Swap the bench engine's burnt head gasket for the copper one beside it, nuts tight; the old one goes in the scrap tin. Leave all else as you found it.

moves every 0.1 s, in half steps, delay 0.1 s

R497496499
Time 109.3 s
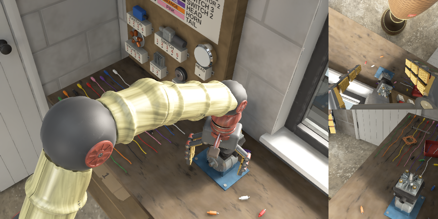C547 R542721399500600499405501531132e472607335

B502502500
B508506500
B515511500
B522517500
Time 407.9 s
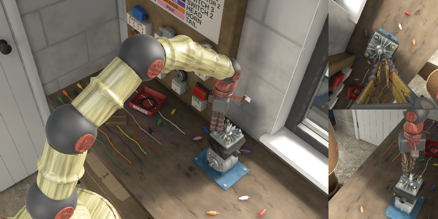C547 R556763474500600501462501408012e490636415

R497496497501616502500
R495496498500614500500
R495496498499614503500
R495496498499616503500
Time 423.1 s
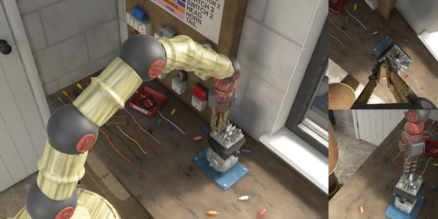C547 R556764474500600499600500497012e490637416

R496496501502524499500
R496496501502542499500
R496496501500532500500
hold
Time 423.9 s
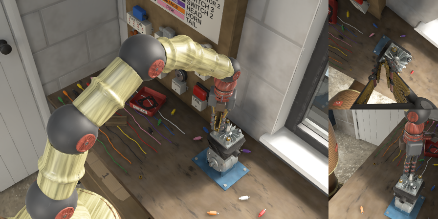C547 R556764474500600500598500478013e490637416

R496496499500498500500
R496496499500498500500
hold
hold
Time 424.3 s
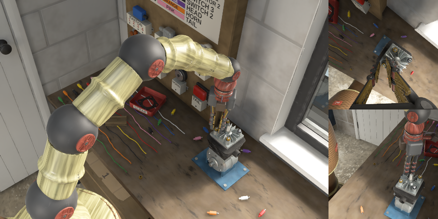C547 R556764474500600500598500479020e490637416

hold
hold
hold
hold
R490470497500496500500
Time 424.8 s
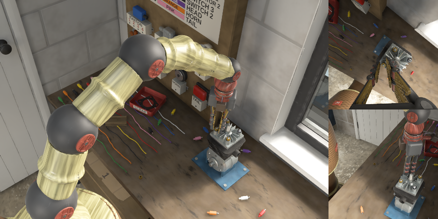C547 R556764474500600500598500479020e490636416

R477450493500486500503
R441462482501454497500
R404496472499418498500
R388524469500400500500
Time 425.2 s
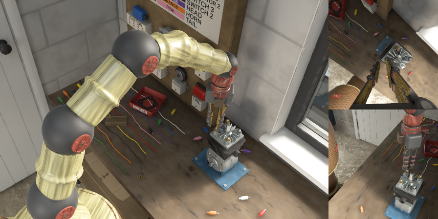C547 R550758473500600500600500495021e485631412

R390544470500394500500
R397562470500392500500
R404572472498392501500
R409580474498392501500
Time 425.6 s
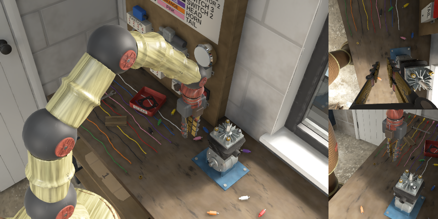C547 R526767467501600501574499568023e474626410

R413584475500392500500
R415586474500392500500
R415586474500392500500
R415588474501392502500
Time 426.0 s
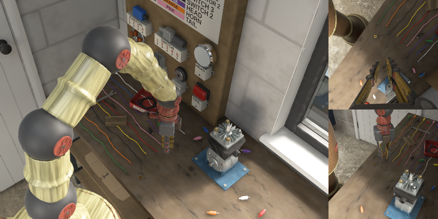C547 R507786462501600500501500600023e471631414

R418586476501394502500
R425578477502402499500
R434568480502414499500
R454546484500440500500
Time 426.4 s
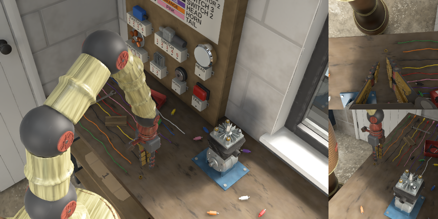C547 R489805458500600500429500571023e468640423

R476522491501468502500
R492506496501486502500
R499500496
hold
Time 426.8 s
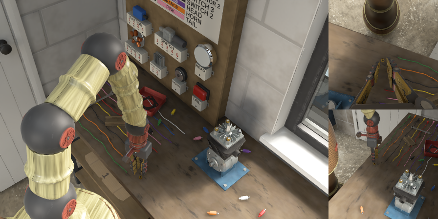C547 R482812456500600500411500546023e467644427

hold
hold
hold
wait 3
R502498499
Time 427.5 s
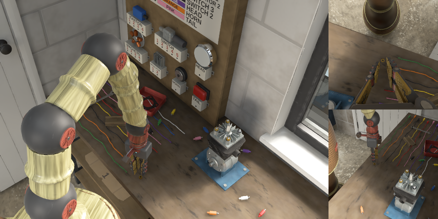C547 R482812456500600500411500546023e467644427

hold
hold
R501496497
hold
R501498497500506500500
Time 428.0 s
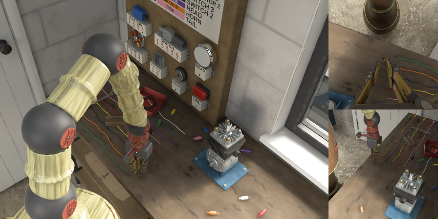C547 R483812456500600500411500546023e467644427

R501508497500528500500
R501520497502548499500
R501526497502548499500
R501528497500538500500
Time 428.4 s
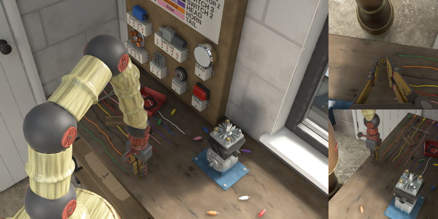C547 R483816456500600500425500566023e468646428

R501530496500520500500
R499528498500506500484
R499516496
hold
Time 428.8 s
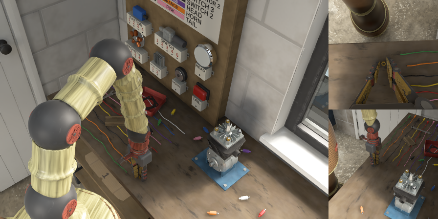C547 R483822456500600500434500575023e470652432

hold
hold
hold
R500498500
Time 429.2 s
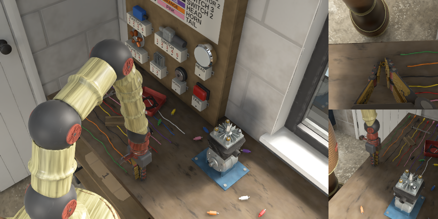C547 R483822456500600500434500575012e470652432

hold
hold
hold
R504470499
R513438500502492499500
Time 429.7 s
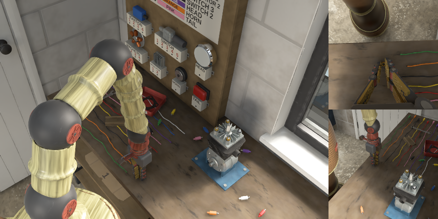C547 R483822456500600500434500575012e470652432

R537416504500464500500
R562410508498436501500
R579404515500424500500
R584404516499418498500
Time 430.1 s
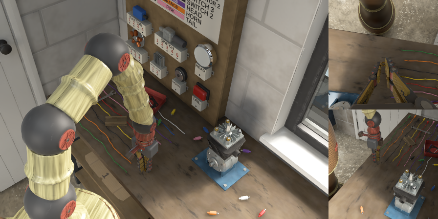C547 R490807457500600501417500556012e470641423

R586402515499416498500
R586402515499416498500
R584400516499418498500
R583402514497418499500
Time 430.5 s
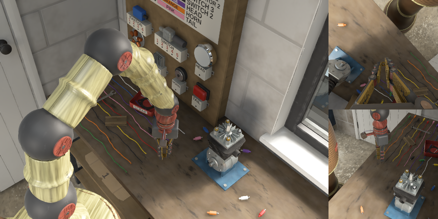C547 R511784460500600501401500489012e472629411

R584400516499416498500
R584402516499416498500
R586404515499416498500
R590412516499418498500
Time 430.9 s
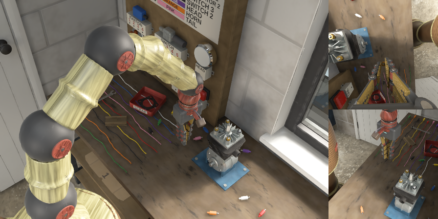C547 R528765463500600501421500439012e474625407

R601426518501418497500
R608442520501418497500
R615468522499418498500
R620492522501418497500
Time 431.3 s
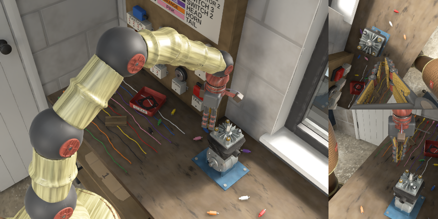C547 R549749467499600500471500404012e482626407

R610514519501424497500
R593524517501434496500
R556528510501456496500
R524528502501480497500
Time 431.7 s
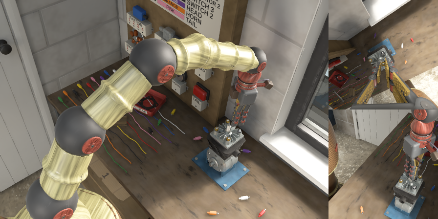C547 R574751471499600500527500404012e498639413

R504528499
R497526499
R497516499
hold
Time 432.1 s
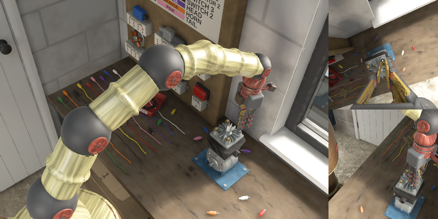C547 R578758471500600500535500407012e501643415

hold
hold
hold
hold
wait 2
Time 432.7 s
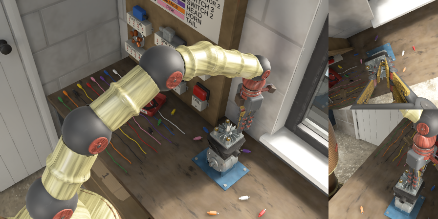C547 R578759471500600500535500406012e501644415

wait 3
R493496498
hold
hold
R497494499
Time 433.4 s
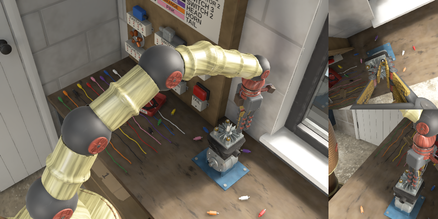C547 R577759471500600500535500406012e501643415

hold
R497496499
R496500501
R497502503
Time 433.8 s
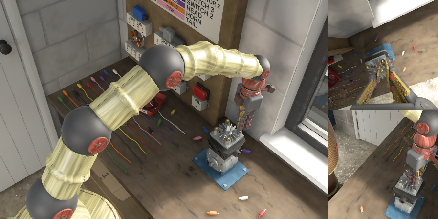C547 R578759471500600500535500406012e501643415

R496504501
R497506499
R497506499
R497506499
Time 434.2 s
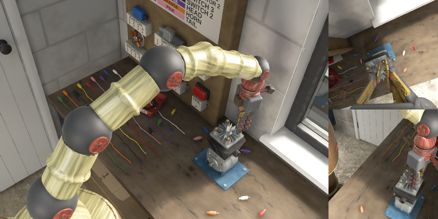C547 R577761472500600500535500406012e502644416

R497506499
R495506498
hold
R497498499
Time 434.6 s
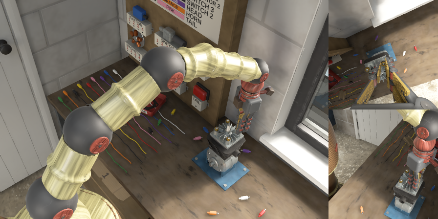C547 R577762472500600500535500406012e502645416

hold
hold
R497498497502548499500
R497498497502598499500
R497498497500614500500
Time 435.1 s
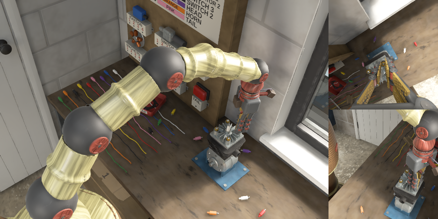C547 R578762472501600501511501401012e502645416

R497498497499616503500
R497498497501616502500
R497498497501616502500
R497498497501616502500
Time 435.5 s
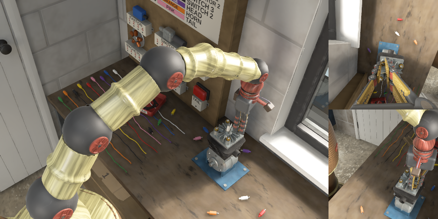C547 R578762472501600500431501428012e502645416

R495498498501616502500
R496498499501616502500
R496498499501616502500
R496498499501616502500
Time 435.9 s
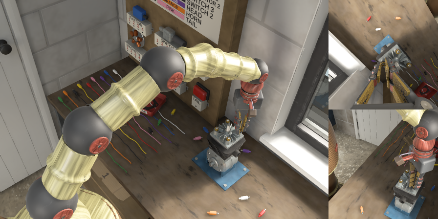C547 R578762472501600500400501507012e502645416

R496498499501618504500
R496498499501618504500
R496498499503616501500
R496498499503616501500
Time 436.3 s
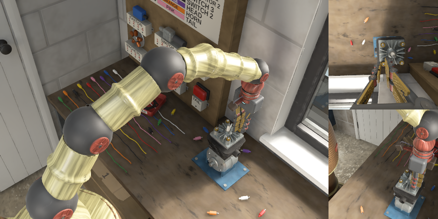C547 R578763472500600500442500582012e502645416

R498498501501616502500
R498498501501616502500
R498498501503616501500
R498498501502616499500
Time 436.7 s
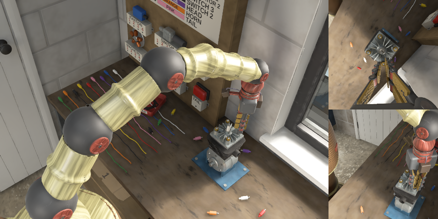C547 R578763471500600500526500597012e502645416

R498498501500616500500
R498498501503616501500
R498498501503618501500
R499498498500618500500
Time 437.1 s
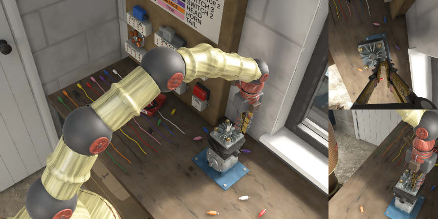C547 R577763472500600500591500542012e502645416

R499498498500616500500
R499498498500616500500
R499498498500608500510
R499498498500570500508
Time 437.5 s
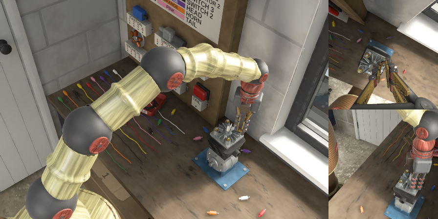C547 R577763472500600500590500457012e502645416

R499498496500528500500
R499498496500504500500
R499498496500488500500
R497496499501448497500
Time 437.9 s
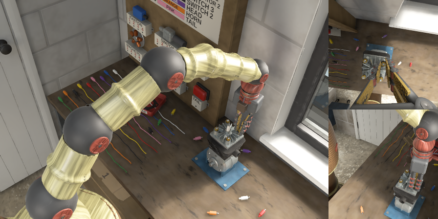C547 R578763472500600500580500439018e502645416

R498492501501406497500
R496492499499388498500
R497496499499386498500
R497498499499384498500
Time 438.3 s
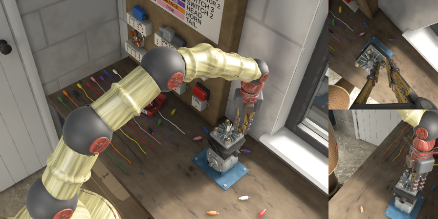C547 R578763472500600500600500503020e502645416

R497496499500384500500
R497496499500384500500
R497496497501386497500
R497496497501386497500
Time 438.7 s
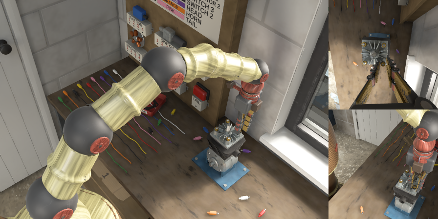C547 R578763472500600500561500579020e502645416

R497494497499384498500
R497496499499384498500
R497496499499384498500
R497496499499384498500
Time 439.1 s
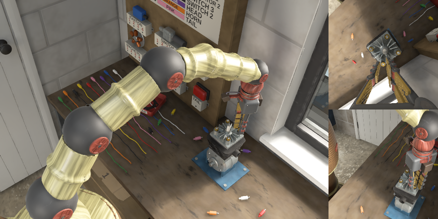C547 R578763472501600501479500598020e502645416

R497496499499386498500
R497496499499386498500
R497496499499384498500
R497496499500384500500
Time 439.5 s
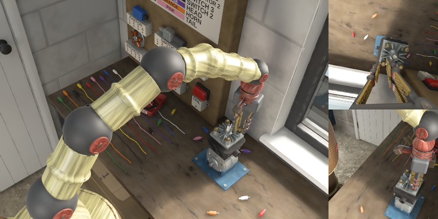C547 R578763472501600500412500547020e502645416

R497496497500386500500
R497496497499386498500
R497496499501384497500
R496496499501384497500
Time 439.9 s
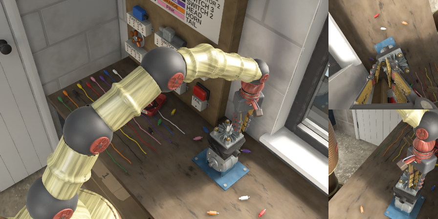C547 R578763472500600500407500463020e502645416

R497496497499384498487
R497496499499384498500
R497496499499394498500
R497496499499434498500
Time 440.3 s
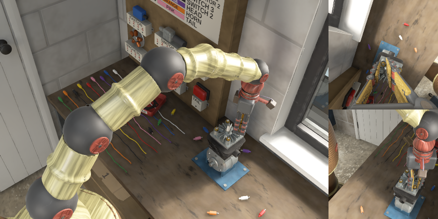C547 R578763472500600500469500405018e502645416

R497496499500476500500
hold
hold
hold
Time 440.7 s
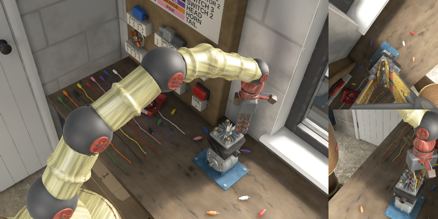C547 R578763472500600500488500401012e502645416

hold
R497496497500548500500
R497496497500598500500
R497496497500614500500
R495496498501614502500
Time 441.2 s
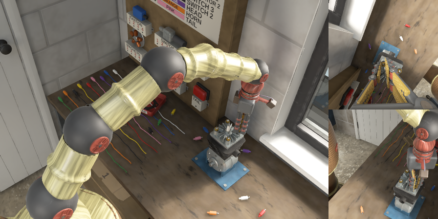C547 R578763472500600500454500411012e502645416

R495496498501616502500
R495496498501616502500
R495496498501614502500
R496496499501614502500
